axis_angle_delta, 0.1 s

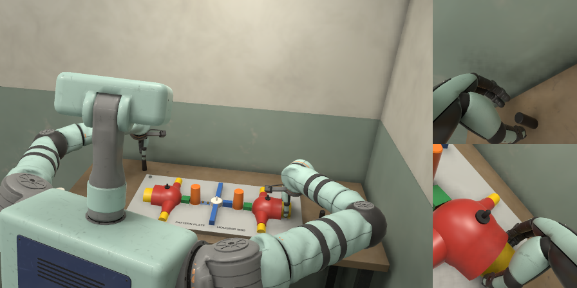R 643 -209 33, 0 -1 -100, 96 27 0, 51, tips 13 8 104, 18 71 105, 4 71 105. L 691 335 66, 0 0 -100, -82 -57 0, 42, tips 13 -12 105, 18 -67 106, 4 -67 105. Base. Camera -382 -383 760, 83 33 -45, 39 -92 4

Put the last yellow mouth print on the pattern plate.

right position: 0.0 0.0 -0.4; rotation: -0.09 1.00 0.01 0.1; gripper: 3.6; thumb: 0.0 1.7 -0.2; index: 0.0 -1.1 -0.1; middle: 0.0 -0.7 -0.1
left position: 0.0 0.0 0.0; gripper: 4.2; thumb: 0.0 0.1 0.0; index: -0.1 0.0 0.0; middle: 0.0 0.0 0.0
base: 0.0 0.0 0.0
